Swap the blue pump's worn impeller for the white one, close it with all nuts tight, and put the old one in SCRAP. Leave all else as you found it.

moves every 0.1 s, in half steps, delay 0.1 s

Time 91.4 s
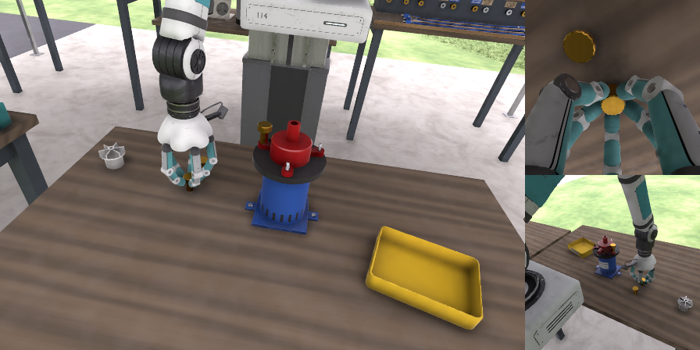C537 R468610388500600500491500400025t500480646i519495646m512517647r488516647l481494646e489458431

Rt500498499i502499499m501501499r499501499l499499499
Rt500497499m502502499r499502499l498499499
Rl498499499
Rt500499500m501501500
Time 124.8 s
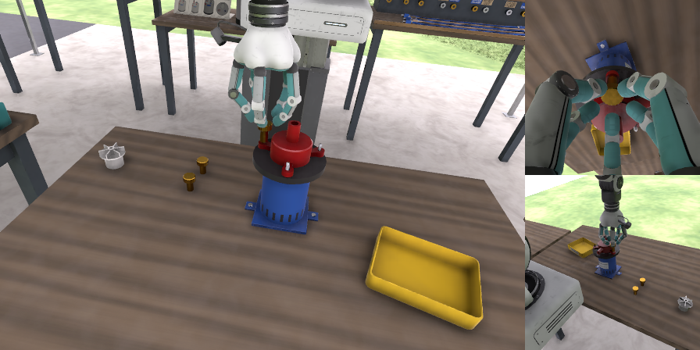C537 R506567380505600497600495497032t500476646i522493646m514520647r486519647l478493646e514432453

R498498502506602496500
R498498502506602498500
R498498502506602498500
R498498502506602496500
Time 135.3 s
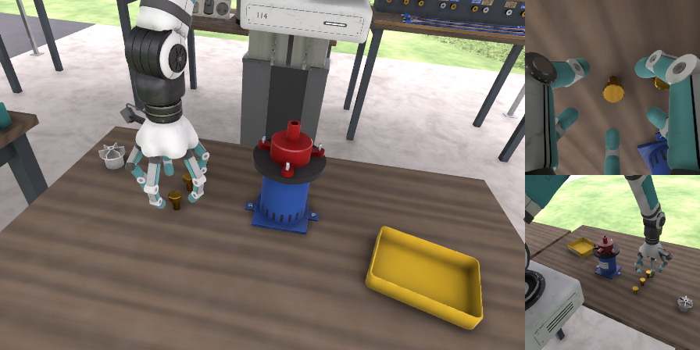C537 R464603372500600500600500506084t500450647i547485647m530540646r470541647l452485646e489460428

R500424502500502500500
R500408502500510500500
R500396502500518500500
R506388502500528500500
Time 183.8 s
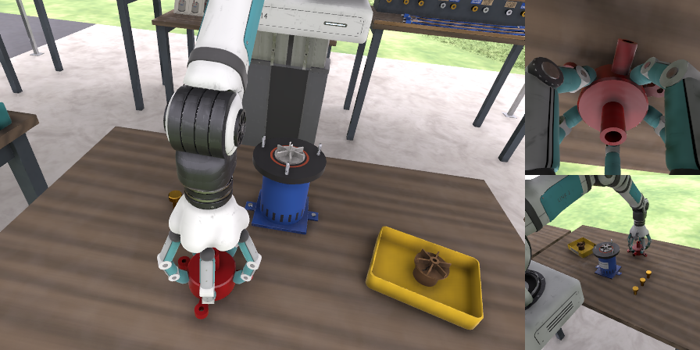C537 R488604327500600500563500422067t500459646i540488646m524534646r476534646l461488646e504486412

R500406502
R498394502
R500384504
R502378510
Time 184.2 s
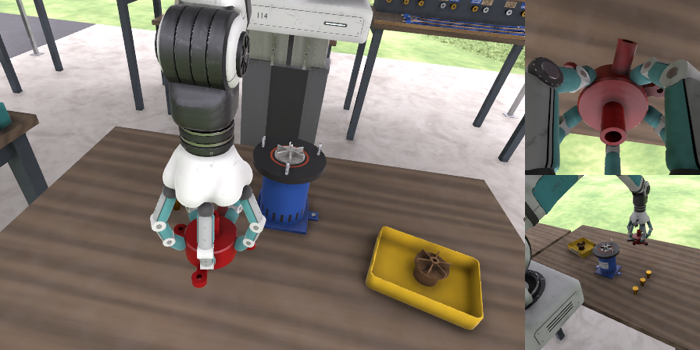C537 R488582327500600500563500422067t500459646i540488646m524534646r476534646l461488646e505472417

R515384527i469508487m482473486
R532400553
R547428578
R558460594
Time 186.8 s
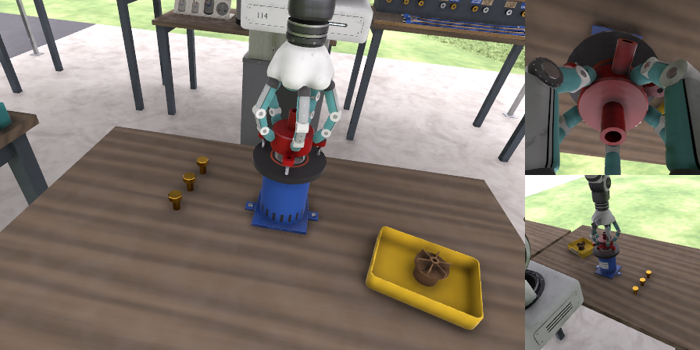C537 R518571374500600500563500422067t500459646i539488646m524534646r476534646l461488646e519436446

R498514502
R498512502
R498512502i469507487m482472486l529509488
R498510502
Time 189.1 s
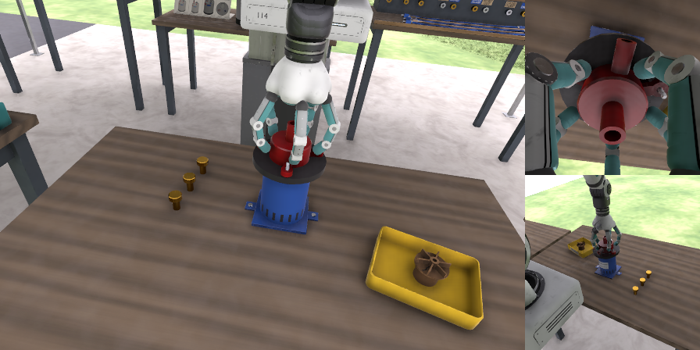C537 R518576374500600500563500422080t500452646i546485647m528539647r471539646l455485646e519438443

R498474504
R498466502
R498460502
R498466502
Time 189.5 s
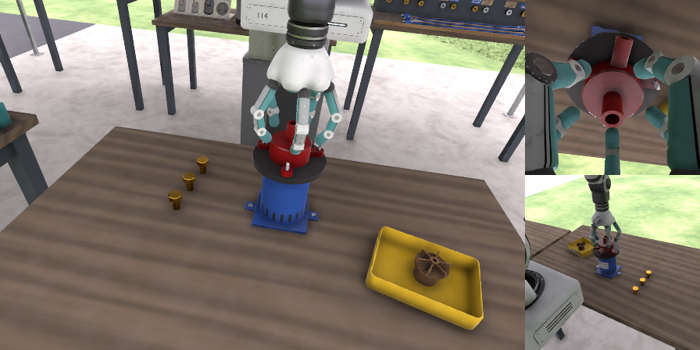C537 R518569374500600500563500422080t500452646i546485647m528539647r471539646l455485646e519435447

R498484502
hold
hold
hold
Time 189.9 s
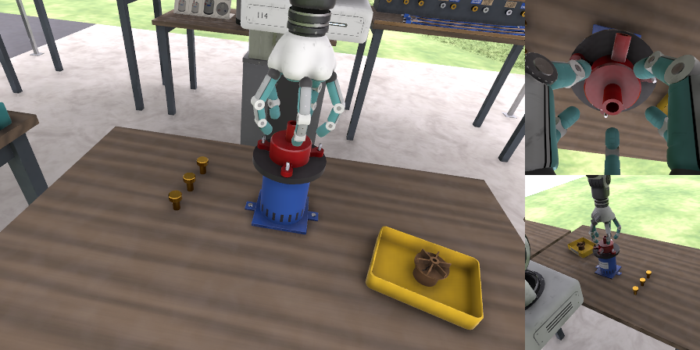C537 R518568374500600500563500422080t500452646i546485647m528539647r471539646l455485646e519435448

R494476504t500503500i497501500m498497500r502498500l503501500
R486456503t500506500i493502500m496494500r504495500l506502500
R462456501t500509500i491503500m494492500r506492500l509503500
R434468500500498500500t500511500i489504500m493491500r507491500l511504500
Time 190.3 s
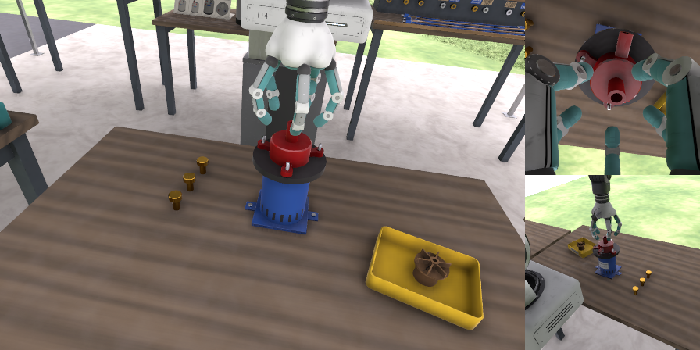C537 R515561374500600500563500422069t500458646i540487647m525534647r475535646l460487646e518432452

R406482498500490500500t500511500i489504500m493490500r507491500l511504500
R390494496500478500500t500511500i489504500m493490500r507491500l511504500
R380500497500464500500t500502500i496501499m497496499r502497499l503501499
R376502499500454502500t500509497i487504495m492489494r508489495l513504495
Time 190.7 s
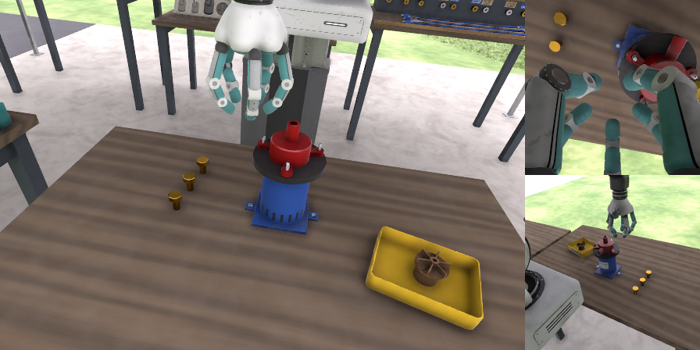C537 R492559373501600500575499433044t500470646i529491647m517524647r482525646l471491646e510433451

R378516499500448502500t500502500i498501500m499498500r501499500l501500500
R388538498500448500500t500503500i498501501r501498501l502500501
R412570499498448500500i499500501m500500501r500500501l500500501
R436596500498448502500t500510496i486504493m491488493r508488494l514505494
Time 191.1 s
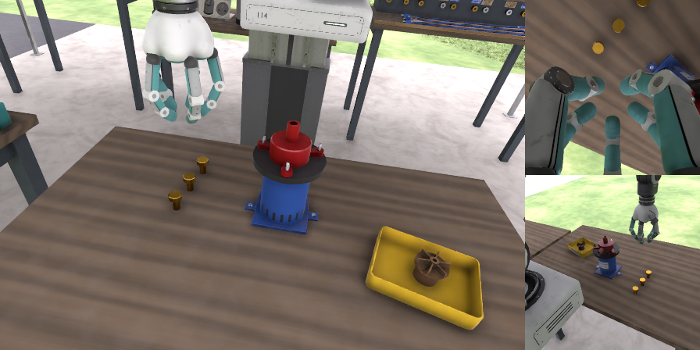C537 R468568372501600500594499467037t500473646i525492646m515521646r484522646l475492646e498440445

R466608501500448502500t500500501i501500501m500501501r500500501l500500501
R490608500500450502500t500505498i493502497m496494497r504494497l506502497
R500596502498458502500t500495503i508498504m505507504r496506504l493498504
R502580502498470502500r497504502
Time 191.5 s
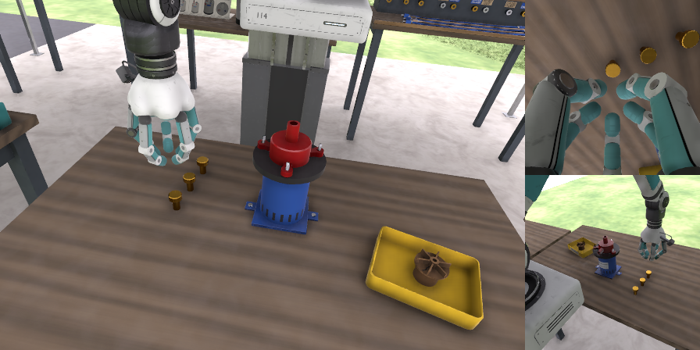C537 R463588372501600501600499499026t500477645i519494644m512516644r488517644l480494644e493450436

R500562502498484500500t500496502
R500546502i503499501
R500524502
hold
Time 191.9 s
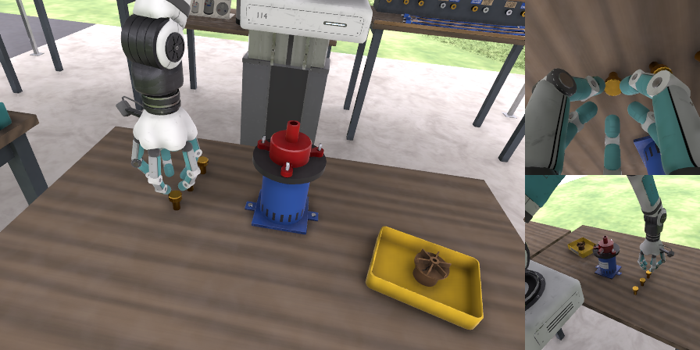C537 R463601372500600500600500510037t500473647i525492647m515521647r485521646l475492647e490459430

hold
hold
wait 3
R502498502
hold
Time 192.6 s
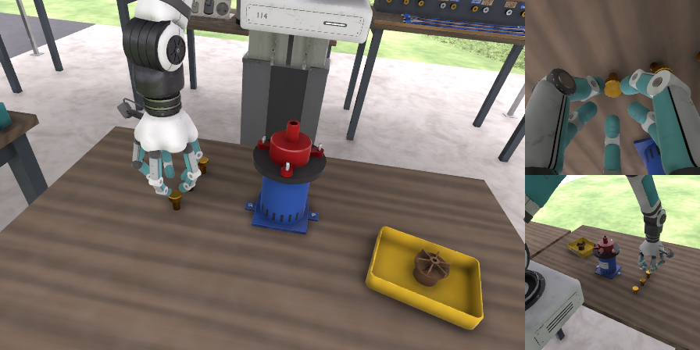C537 R464601372500600500600500509037t500473647i525492647m516521647r484521646l475492647e490459430

hold
hold
R500510502
R500522502
R502530504
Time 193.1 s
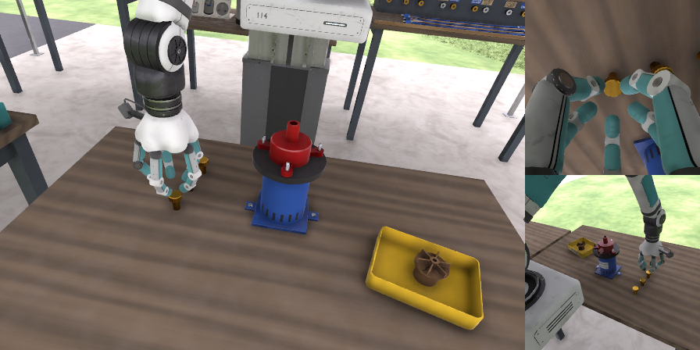C537 R464603372500600500600500509037t500473647i525492647m516521647r484521646l475492647e489460429

R502530504
R500526502
R500518502
R500508502
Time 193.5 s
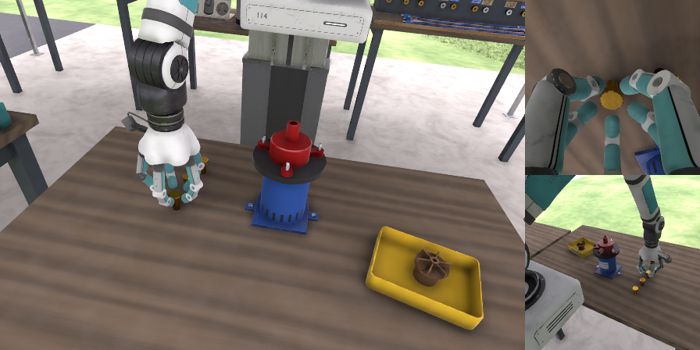C537 R464609372500600500600500509037t500473647i525492647m516521647r484521646l475492647e488464426

hold
hold
Rt500502500i498500500m499498500r501499500l502501500
Rt500506500i495501500m497496500r503497500l505502500
Rm497496500l506502500
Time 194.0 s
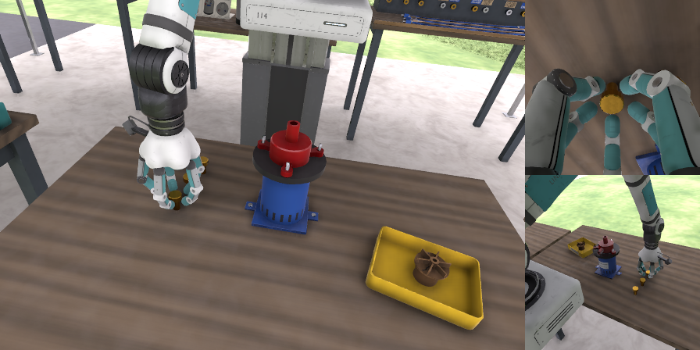C537 R464610372500600500600500509034t500476647i524492647m515520647r485520646l477493647e488464426

Rt500506500i495502500m497496500r503496501l506501500
Rt500506500i495502500m497495500r502496501l506502500
Rt500506500i495502500m497495500r503496500l506502500
Rt500500499i495502499m499499499r504495499l501500499
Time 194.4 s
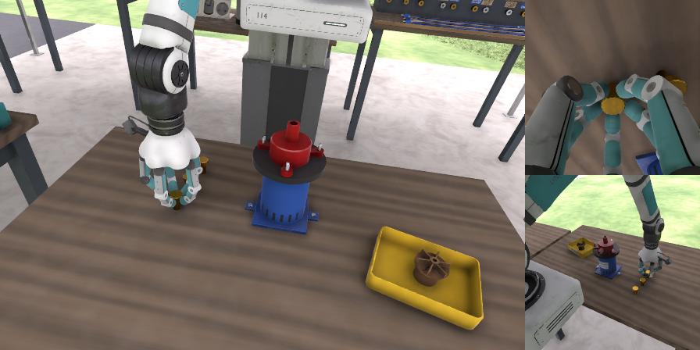C537 R464610372500600500600500509024t500481648i519494647m512517648r488517648l482494648e488464426

Rt500505497i494502497m495494496r504494496l507502496
Rt500512494i486504492m490487491r509487492l516505491
Rt500517490i479507486m486481486r513482486l523507485
Rt500517490i478507486m486480486r514481486l523508485
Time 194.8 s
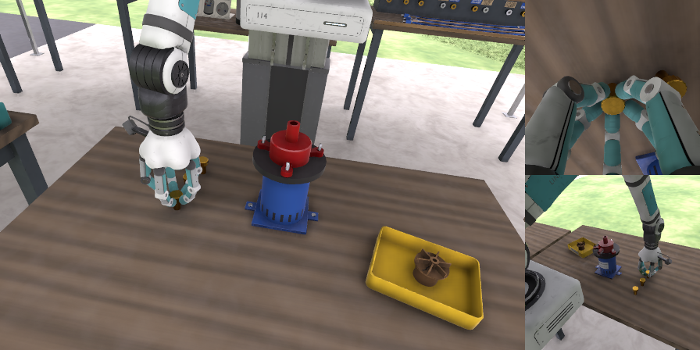C537 R464610372500600500600500509021t500482647i518495647m511516647r489515647l483495647e488464426

R500490502
R500480502t500516491i478506486l522507486
R500466502
R498452502
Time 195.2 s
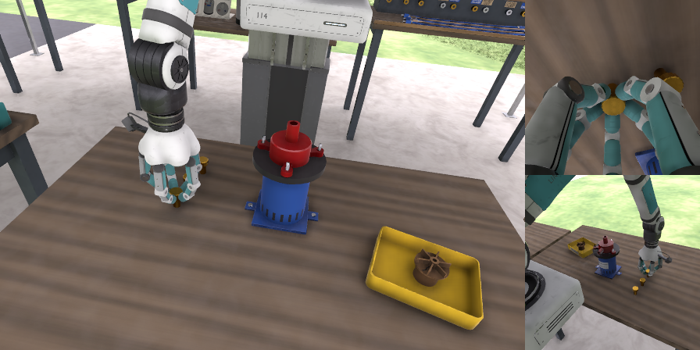C537 R464606372500600500600500509021t500483646i518495646m512516647r489515647l483495646e489462428

R498432502
R500416502500498500500
R500400502500486500500
R502390502502472500500
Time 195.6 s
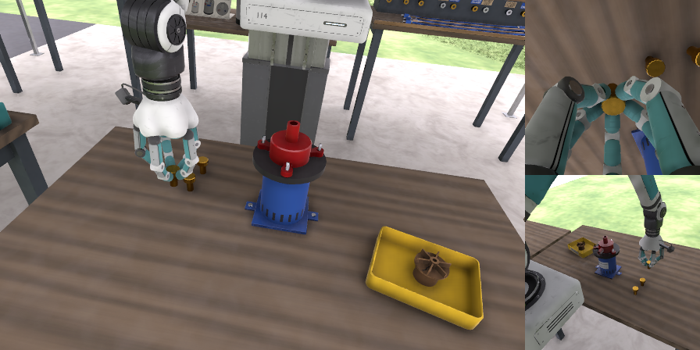C537 R464592372500600500599500511021t500483646i518495646m512515647r489515647l483495646e491454433

R510382504502456500500
R524382505500442500500
R550394512500436500500
R577414517500436500500
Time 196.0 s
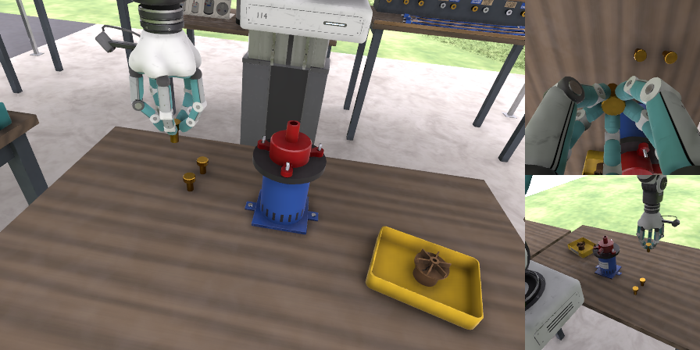C537 R468567373500600500589501546021t500483646i518495646m512515647r489515647l484495646e498441444

R599446520500436500500
R611474524502438500500i478505485m485481485r515482486
R613492524502448498500
R603500522500462498500
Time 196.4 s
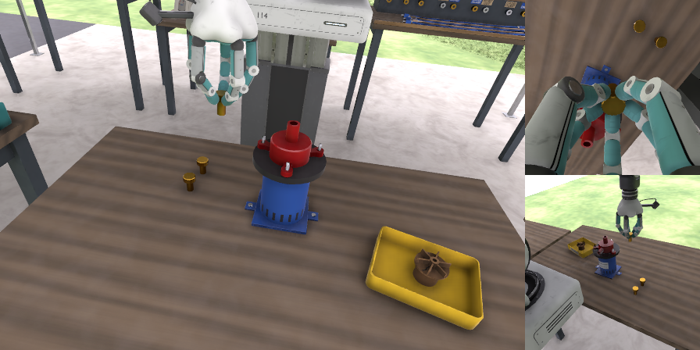C537 R493557378499600500555500584021t500483646i518495646m511515646r489515647l483495646e511431455

R579520519500482498500
R553538514
R526544507500500498500
R508536504
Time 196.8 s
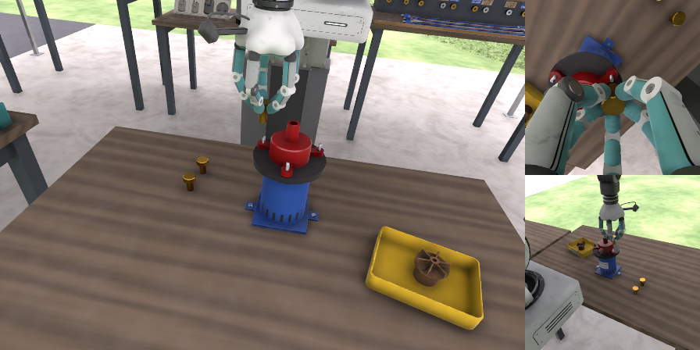C537 R506563380500600500547500588021t500483646i518495646m511515646r489515647l483495646e515431455

R500520502
hold
hold
hold
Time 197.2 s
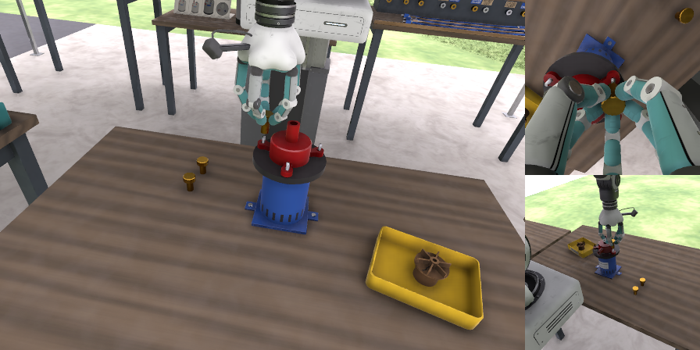C537 R506567380500600500547500588021t500483646i518495646m511515646r489515647l483495646e515432452

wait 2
R496498502
hold
Ri478505487m486481486l522506486
hold
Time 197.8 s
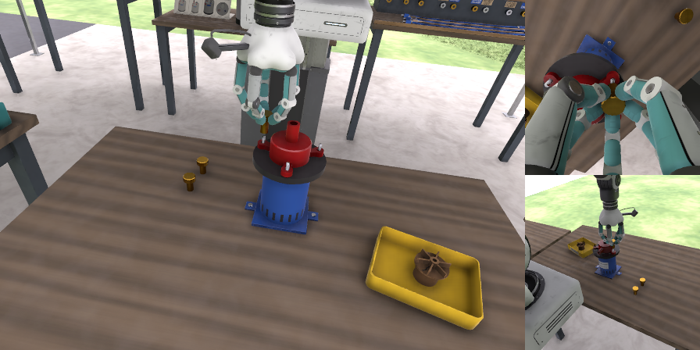C537 R506567380500600500547500588021t500483646i518495646m511515646r489515647l483495646e515432452

R498498504
hold
R498500502
R500506502
R500510502
